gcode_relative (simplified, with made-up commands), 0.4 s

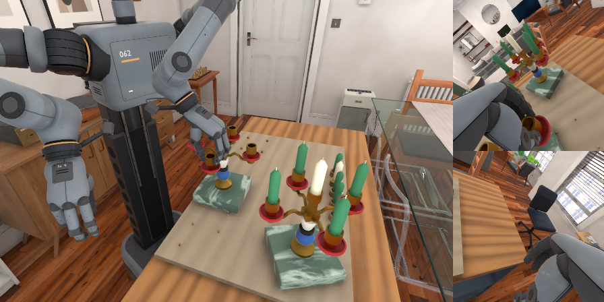R 417 -367 180, 0 1 -100, 88 -47 -1, 49, tips 16 14 123, 27 80 125, 6 80 124, -13 40 67. L 475 -71 213, 1 1 -100, -93 -36 -1, 20, tips 19 -29 123, 25 -66 124, 6 -64 124, -14 -43 57. Base. Camera 869 -441 567, -57 63 -53, 75 67 -1

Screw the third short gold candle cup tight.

T1 G91 G1 X0.0 Y0.0 Z0.0 A0.0 B0.0 C0.0 S49.5
T2 G91 G1 X-0.2 Y-0.1 Z1.0 A0.0 B0.0 C0.0 S21.0
T2 M100 (thumb) 2.2 28.1 9.9
T2 M100 (index) 1.1 -16.5 5.0
T2 M100 (middle) 0.0 -11.6 4.1
